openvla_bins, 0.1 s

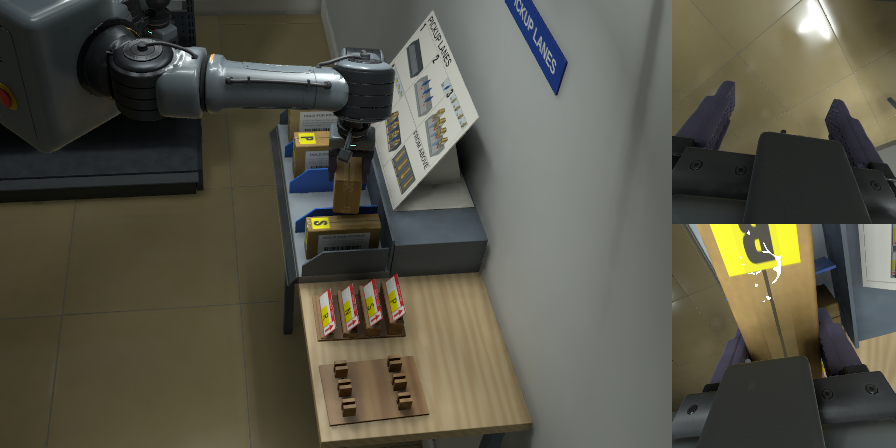R 27 -109 1786, -7 68 73, 100 6 3, 62. L -456 -417 2125, -7 70 71, 78 48 -40, 94. Base. Camera 1397, 7 -70 -71

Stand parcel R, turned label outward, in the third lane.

128 128 128 128 128 128 140 128 128 128 128 128 128 255 137 138 128
